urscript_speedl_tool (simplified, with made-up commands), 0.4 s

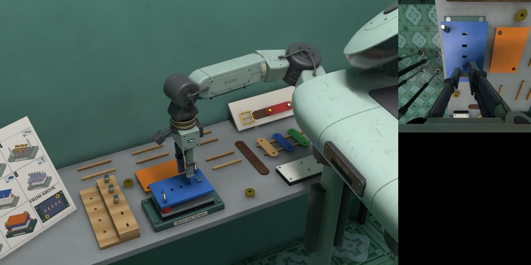R -73 858 1079, 0 100 0, -41 0 91, 19. Base. Camera 1774, -3 57 82, 100 5 0

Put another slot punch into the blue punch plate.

speedl(in_tool([0.000, 0.000, 0.024, 0.00, 0.00, 0.00]), a=5)
rq_move(235)
set_base([0.000, 0.000, 0.000])
